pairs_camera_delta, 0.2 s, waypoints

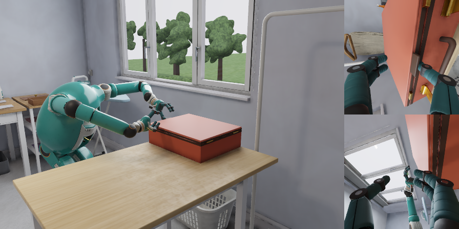R -85 21 1652, 56 -27 78, -15 89 42, 50, tips 0 -34 145, 12 33 146, -12 33 147. L -17 2 1903, 63 55 -55, -26 82 52, 61, tips 0 39 145, 12 -38 147, -12 -38 147. Base. Camera 624, -1 -97 -25

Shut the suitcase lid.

R: position x=+0 y=+0 z=+0 grip=+1 thumb thumb_x=+0 thumb_y=+0 thumb_z=+0 index index_x=+0 index_y=+0 index_z=+0 middle middle_x=+0 middle_y=+0 middle_z=+0 | L: position x=+0 y=+2 z=+0 grip=-2 thumb thumb_x=+0 thumb_y=-3 thumb_z=+0 index index_x=+0 index_y=+0 index_z=+0 middle middle_x=+0 middle_y=+0 middle_z=+0 | base forward=+0 left=+0 turn_left=+0.0
